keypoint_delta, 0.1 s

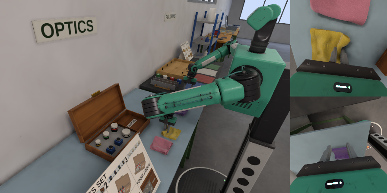R 426 692 1414, -7 99 -12, 89 1 -46, 50. L 207 815 989, 4 100 -2, -89 4 46, 12. Base. Camera 829, 3 48 88, 100 -6 0

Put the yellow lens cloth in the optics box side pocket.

R500500500 L504501498503499498495500502 B500500500
